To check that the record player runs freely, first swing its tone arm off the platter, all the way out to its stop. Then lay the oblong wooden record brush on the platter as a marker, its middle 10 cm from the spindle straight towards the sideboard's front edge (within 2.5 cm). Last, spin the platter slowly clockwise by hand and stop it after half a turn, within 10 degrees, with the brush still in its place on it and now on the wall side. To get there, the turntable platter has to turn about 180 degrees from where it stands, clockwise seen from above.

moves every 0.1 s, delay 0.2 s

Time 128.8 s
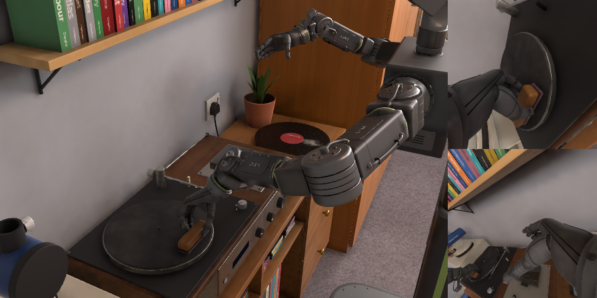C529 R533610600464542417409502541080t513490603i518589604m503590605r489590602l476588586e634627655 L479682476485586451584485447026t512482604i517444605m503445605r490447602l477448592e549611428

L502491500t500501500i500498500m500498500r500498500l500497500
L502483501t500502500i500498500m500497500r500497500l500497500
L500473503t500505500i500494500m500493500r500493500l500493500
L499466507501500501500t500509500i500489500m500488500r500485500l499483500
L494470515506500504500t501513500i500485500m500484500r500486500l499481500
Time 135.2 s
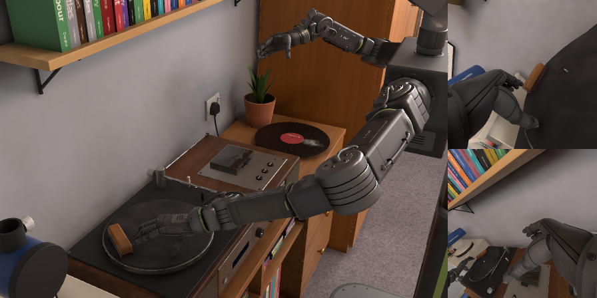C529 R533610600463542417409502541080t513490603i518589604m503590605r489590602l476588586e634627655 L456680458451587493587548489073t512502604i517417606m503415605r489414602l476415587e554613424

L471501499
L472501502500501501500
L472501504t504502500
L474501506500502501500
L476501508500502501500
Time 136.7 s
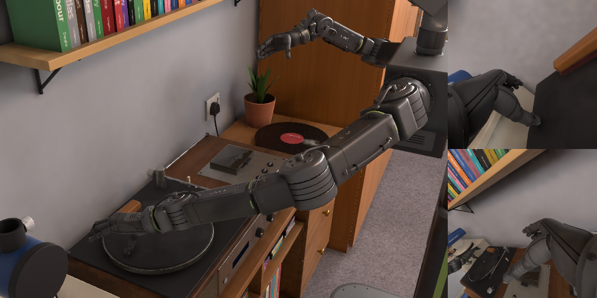C529 R533610600463542417409502541080t513490603i518589604m503590605r489590602l476588586e634627655 L431680460451587495586548486072t516500605i517416606m503415605r489414602l476415587e540621439

Lt498503500
hold
hold
L502498500t498502499
L501496501t498502499
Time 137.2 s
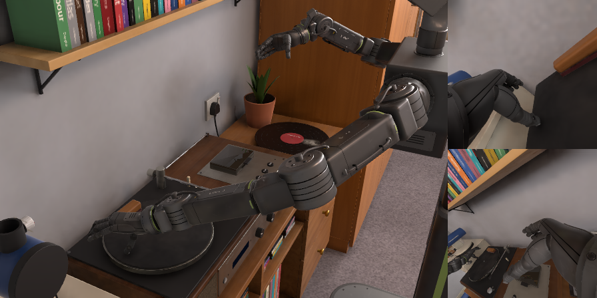C529 R533610600463541417409502541080t513490603i518589604m503590605r489590602l476588586e634627655 L431680461451587495586548486073t515501605i517416606m503415605r489414602l476415587e540621439

L501490501
L502482501t499503500
L505470501t499504501
L510461501t500504500
L521457503
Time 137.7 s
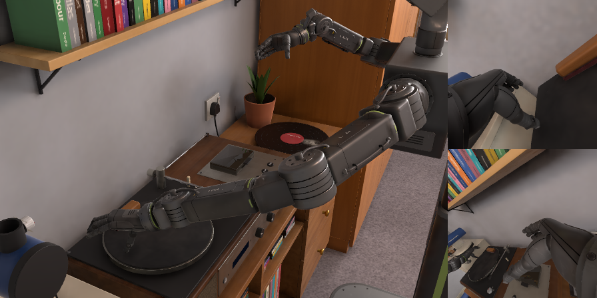C529 R532610600464542417409502541080t513490603i518589604m503590605r489590602l476588586e634627655 L430677461450587495586549486076t513504604i517416606m503415605r489414602l476415587e540620438

L534458505
L549465507
L559471509
L561477510
L557481509
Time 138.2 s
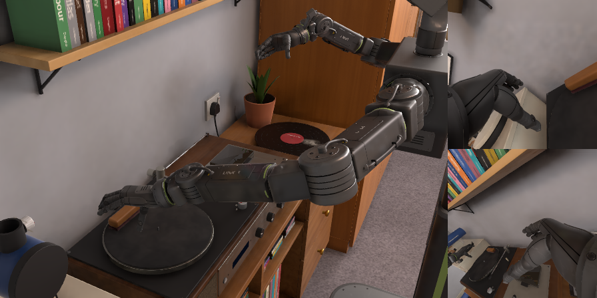C529 R533610600464542417409502541080t513490603i518589604m503590605r489590602l476588586e634627655 L440661462450586495586549486079t513507604i518416606m503415605r489414602l476415587e547611430

L546486507
L534490505
L521495503
hold
hold
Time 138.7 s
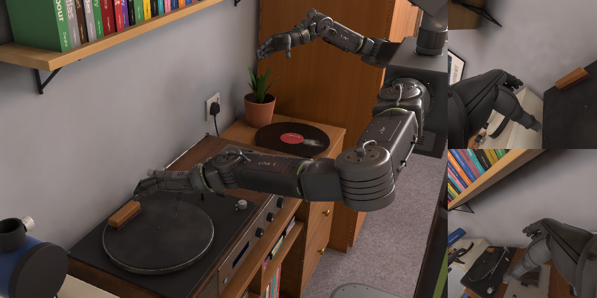C529 R533610600464542417409502541080t513490603i518589604m503590605r489590602l476588586e634627655 L459654465450586495586549486080t513507604i518416606m503415605r489414602l476415587e561607420

hold
L502500501
hold
hold
hold
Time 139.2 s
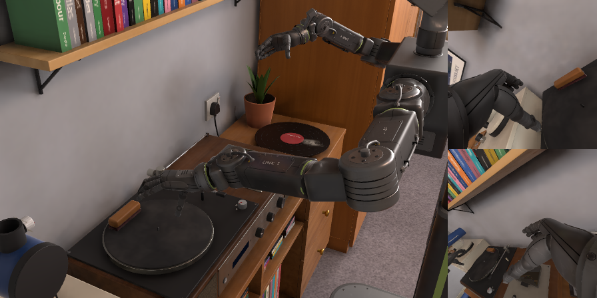C529 R533610600464542417409502541080t513490603i518589604m503590605r489590602l476588586e634627655 L460654465450587495586549486080t513507604i518416606m503415605r489414602l476415587e563607419

hold
hold
hold
hold
hold
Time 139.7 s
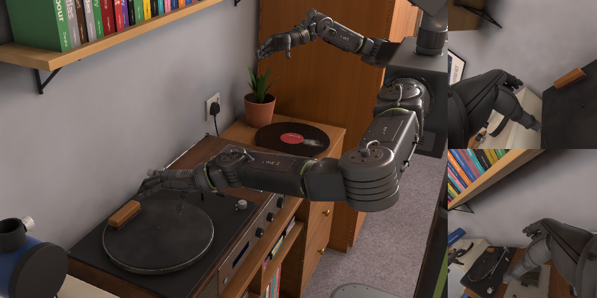C529 R533610600464542417409502541080t513490603i518589604m503590605r489590602l476588586e634627655 L460654465450587495586549486080t513507604i518416606m503415605r489414602l476415587e562607419

done
